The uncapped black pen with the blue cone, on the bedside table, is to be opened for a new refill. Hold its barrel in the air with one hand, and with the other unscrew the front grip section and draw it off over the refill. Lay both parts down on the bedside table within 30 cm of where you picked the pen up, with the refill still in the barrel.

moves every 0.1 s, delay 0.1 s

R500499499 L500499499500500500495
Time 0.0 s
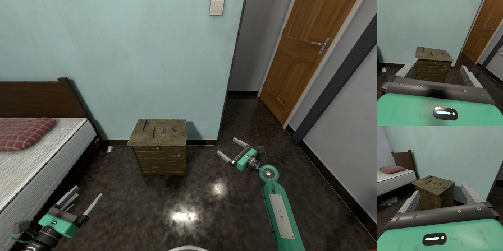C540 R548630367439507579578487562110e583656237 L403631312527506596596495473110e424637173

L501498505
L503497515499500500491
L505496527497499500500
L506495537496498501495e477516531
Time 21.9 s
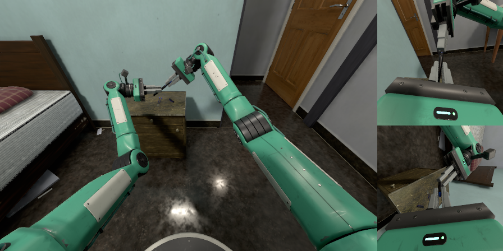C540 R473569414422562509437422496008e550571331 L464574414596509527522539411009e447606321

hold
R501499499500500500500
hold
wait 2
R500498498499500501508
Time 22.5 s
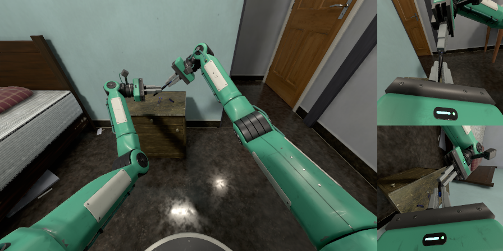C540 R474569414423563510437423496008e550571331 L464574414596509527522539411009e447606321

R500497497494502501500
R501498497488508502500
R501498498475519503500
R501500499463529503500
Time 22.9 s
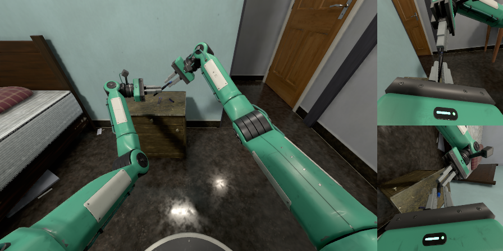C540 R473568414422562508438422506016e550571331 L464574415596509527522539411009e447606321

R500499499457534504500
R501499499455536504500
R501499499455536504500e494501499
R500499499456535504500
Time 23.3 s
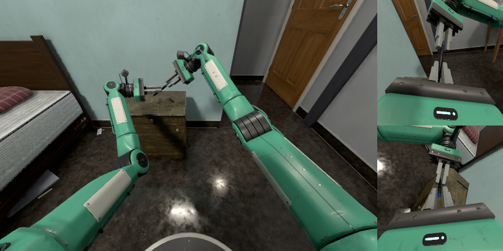C540 R474568414422562508467449579016e549571331 L464574415596509527522539411009e447606321

R500500499456535504500
R501499499456535504500
R500499498456535504500
R500499498456535504500e494502499
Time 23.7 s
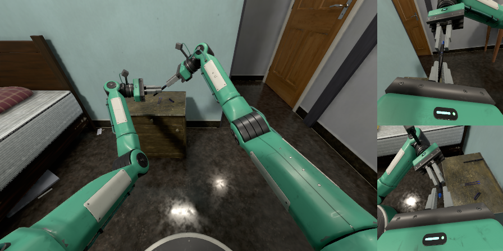C540 R474569414422562507511502599016e548571330 L464574415596509527522539411009e447606321

R500499499456536504500
R500499499456536504500
R501499499456535504500
R501499499456535504500
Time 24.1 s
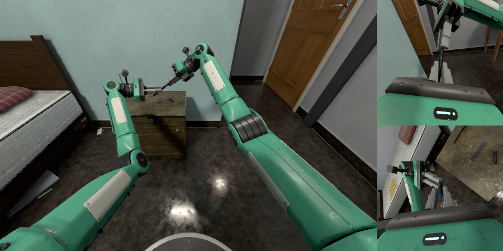C540 R473569414422562508556564552016e546573330 L464574415596509527522539411009e447606321

R501499499455535504500e493499499
R500499499456535504500
R500499499456535504500
R500499499456535504500
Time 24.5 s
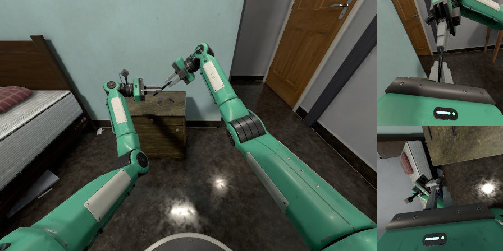C540 R473569414422562508558577472016e544573330 L464574415596509527522539411009e447606321

R501499499455536504500
R501499499455536504500e492499500
R501498499455535504500
R499499498455535504500
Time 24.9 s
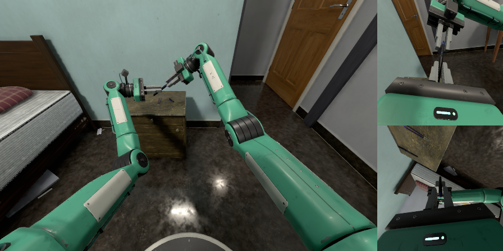C540 R473568414422562508521538410016e542573329 L464574415596509527522539411009e447606321

R500499499456535504500
R501499499460532503496
R501499499
R500499498501499500497
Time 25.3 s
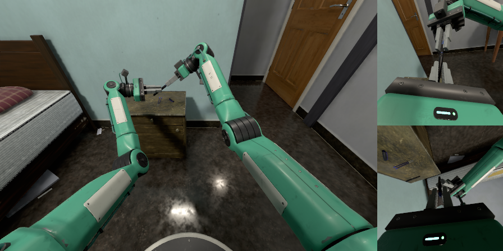C540 R473568414422562508475480405012e541573329 L464574415596509527522539411009e447606321

R500499498523482498500
R501499499537471497497e501499500
R501499499543466496500
R501499499544464496500
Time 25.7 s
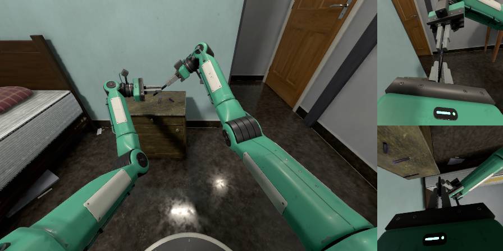C540 R473569414422562508504517402008e542574329 L464574415596509528522539411009e447606321

R501499499544465496500
R501498499545465497500
R501498499545464497500
R501498499545465496500
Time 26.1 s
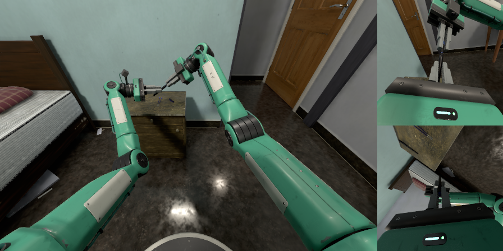C540 R473569414422562508549568445008e545573330 L464574415596509528522539411009e447606321

R500498499545465496500e502497501
R500498500545465497500
R500497500545464497500
R500497499544465497500
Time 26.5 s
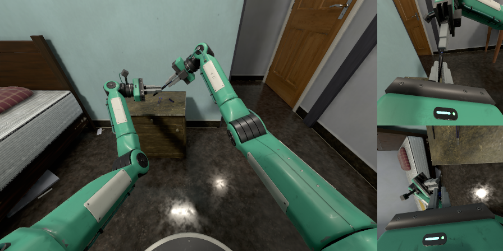C540 R474569414422562508562574526008e546572330 L464574415595509528523539411009e447606321

R500497499544465497500e501497500
R500497499545465497500
R500497499545465497500
R500497499545464497500
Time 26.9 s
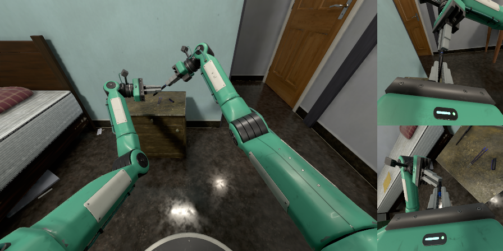C540 R474569414422563508535532588008e548572330 L464574415596509528523539411009e447606321

R500497499544464497500
R500497498544464497500e499498500
R500497498544464497500
R500497498545464497500
